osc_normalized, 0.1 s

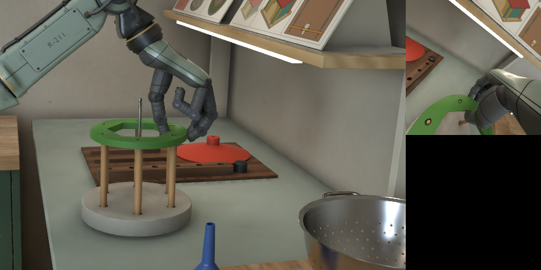R 724 -4 167, -3 1 -100, 97 -24 -3, 28, tips 19 32 149, 31 79 150, 8 79 150, -13 52 68. Base. Camera 396 -1017 436, 33 91 -25, 94 -33 5

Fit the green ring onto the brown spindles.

[0.000, 0.000, 0.000, 0.000, 0.000, 0.000, 0.41, 0.000, -0.019, 0.002, 0.000, 0.018, 0.000, 0.000, 0.018, 0.000, 0.000, 0.002, 0.006, 0.000, 0.000, 0.000]
